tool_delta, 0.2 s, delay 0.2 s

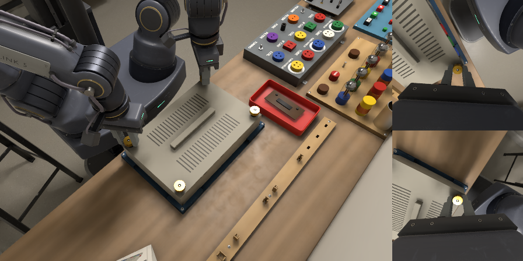R -180 558 342, 0 100 0, -99 0 17, 24. L 4 558 541, 0 100 0, -22 0 98, 22. Base. Camera 639, -3 84 55, 100 3 0

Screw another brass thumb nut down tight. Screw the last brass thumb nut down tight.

R500500499500500609494 L500500501500500609495 B500500500
